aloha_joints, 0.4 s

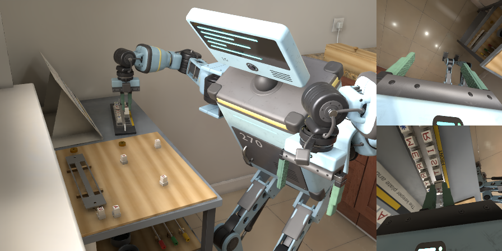R joints 124 119 -79 113 -83 98 -66, 250 -608 78, 4 4 -100, -87 49 -1, 15. L joints 16 127 39 113 128 -90 41, 420 323 229, 0 0 -100, 0 -100 0, 110. Torso joints 289. Base. Camera 1056 626 697, -62 -65 -43, -74 68 3
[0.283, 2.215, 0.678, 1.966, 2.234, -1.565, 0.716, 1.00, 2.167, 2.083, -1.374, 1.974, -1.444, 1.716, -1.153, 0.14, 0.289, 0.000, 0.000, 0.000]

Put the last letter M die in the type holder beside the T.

[0.283, 2.215, 0.678, 1.966, 2.234, -1.565, 0.717, 1.00, 2.148, 2.101, -1.429, 1.976, -1.470, 1.654, -1.195, 0.00, 0.289, 0.000, 0.000, 0.000]
